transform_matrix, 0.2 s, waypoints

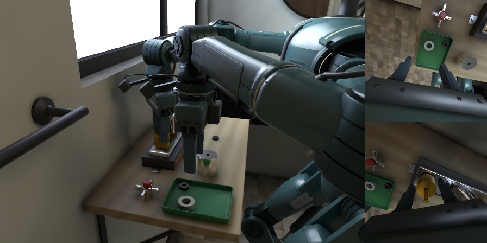R 446 145 86, -1 1 -100, 58 -81 -1, 53. L 320 314 129, -1 0 -100, 1 -100 0, 64. Base. Camera 229 762 392, 23 -89 -38, -97 -26 1
right matrix: 0.811 0.584 -0.014 0.446 0.584 -0.811 0.008 0.145 -0.007 -0.014 -1.000 0.086; gripper: 0.053
left matrix: 1.000 0.007 -0.012 0.320 0.007 -1.000 0.004 0.314 -0.012 -0.004 -1.000 0.129; gripper: 0.064
base: 0.000 0.000 0.000

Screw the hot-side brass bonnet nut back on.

right gripper: 0.033
left matrix: 1.000 0.007 -0.011 0.320 0.007 -1.000 0.004 0.314 -0.011 -0.004 -1.000 0.129
